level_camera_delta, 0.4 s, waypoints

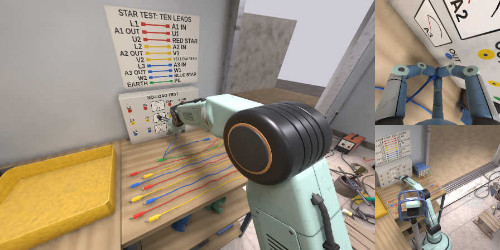R -78 393 611, -22 73 64, 71 -33 62, 8, tips 0 -13 133, 7 4 132, -12 8 133. Base. Head -24 30. Camera 1307, 0 51 86, 100 0 0

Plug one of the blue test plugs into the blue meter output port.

R499500502501498500492t500504497i500500501m504495496 B500500500 E500500
